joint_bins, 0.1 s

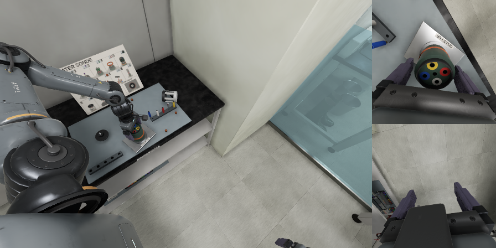R joints 4 1 7 96 1 -100 -8, 455 -300 837, 0 0 -100, 0 -100 0, 94. L joints 51 102 -98 113 -44 -9 -132, 199 545 880, 0 -1 -100, -75 -66 1, 94. Torso joints 507. Base. Head 55 59. Camera 199 55 1624, 29 42 -86, 82 -58 0

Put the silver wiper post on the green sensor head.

128 128 128 128 128 128 128 255 129 133 133 132 122 130 129 255 128 128 128 128 128 128
